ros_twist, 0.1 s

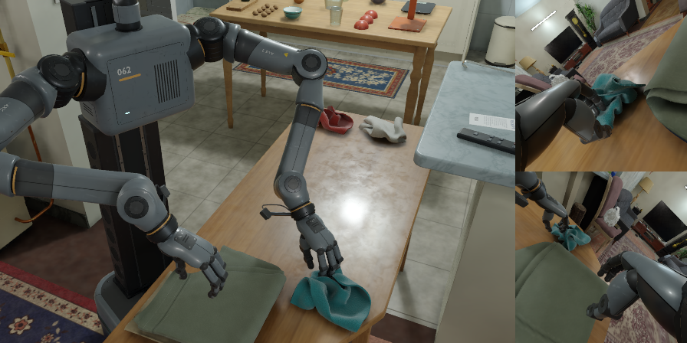R 567 -151 899, -1 0 -100, 84 54 -1, 60, tips 17 8 124, 27 85 125, 6 85 125, -16 85 121. L 618 158 755, 14 -1 -99, -99 5 -14, 29, tips 17 -24 124, 26 -70 125, 6 -70 125, -15 -70 121. Base. Camera 1193 -510 1657, -63 53 -57, 65 76 -1

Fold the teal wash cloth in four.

right_twist: {linear: {x: 0.000, y: 0.000, z: 0.000}, angular: {x: 0.00, y: 0.00, z: 0.00}}
right_gripper: {position: 0.060}
right_thumb: {thumb_x: 0.000, thumb_y: 0.000, thumb_z: 0.000}
right_index: {index_x: 0.000, index_y: 0.000, index_z: 0.000}
right_middle: {middle_x: 0.000, middle_y: 0.000, middle_z: 0.000}
right_ring: {ring_x: 0.000, ring_y: 0.000, ring_z: 0.000}
left_twist: {linear: {x: 0.001, y: 0.000, z: -0.043}, angular: {x: 0.01, y: 0.05, z: 0.03}}
left_gripper: {position: 0.030}
left_thumb: {thumb_x: 0.000, thumb_y: 0.000, thumb_z: 0.000}
left_index: {index_x: 0.000, index_y: 0.000, index_z: 0.000}
left_middle: {middle_x: 0.000, middle_y: 0.000, middle_z: 0.000}
left_ring: {ring_x: 0.000, ring_y: 0.000, ring_z: 0.000}
cmd_vel: {linear: {x: 0.000, y: 0.000}, angular: {z: 0.00}}
